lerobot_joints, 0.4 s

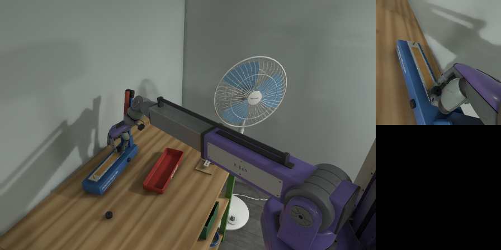R joints 43 86 261 35 -68 -69, 715 -453 81, 0 0 -100, 95 31 0, 17, tips 16 31 121, 23 63 123, 6 64 122, -8 28 65, -17 31 56. Torso joints 646. Base. Camera 385 493 860, 3 -83 -56, -100 -6 4
{"j1.pos": 42.6, "j2.pos": 85.7, "j3.pos": 261.1, "j4.pos": 35.1, "j5.pos": -68.3, "j6.pos": -68.9, "grip.pos": 18, "thumb_x.pos": 15.7, "thumb_y.pos": 31.5, "thumb_z.pos": 121.0, "index_x.pos": 23.5, "index_y.pos": 63.1, "index_z.pos": 122.6, "middle_x.pos": 6.0, "middle_y.pos": 63.9, "middle_z.pos": 122.4, "ring_x.pos": -8.0, "ring_y.pos": 28.1, "ring_z.pos": 65.1, "little_x.pos": -16.7, "little_y.pos": 30.9, "little_z.pos": 56.3, "t1.pos": 645.6, "forward.pos": 0.0, "left.pos": 0.0, "turn_left.pos": 0.0}

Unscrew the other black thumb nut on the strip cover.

{"j1.pos": 42.4, "j2.pos": 85.6, "j3.pos": 256.2, "j4.pos": 34.2, "j5.pos": -66.4, "j6.pos": -65.8, "grip.pos": 20, "thumb_x.pos": 15.2, "thumb_y.pos": 31.0, "thumb_z.pos": 121.0, "index_x.pos": 23.5, "index_y.pos": 64.3, "index_z.pos": 122.7, "middle_x.pos": 6.0, "middle_y.pos": 65.1, "middle_z.pos": 122.4, "ring_x.pos": -8.0, "ring_y.pos": 28.1, "ring_z.pos": 66.1, "little_x.pos": -16.3, "little_y.pos": 31.1, "little_z.pos": 56.8, "t1.pos": 645.6, "forward.pos": 0.0, "left.pos": 0.0, "turn_left.pos": 0.0}
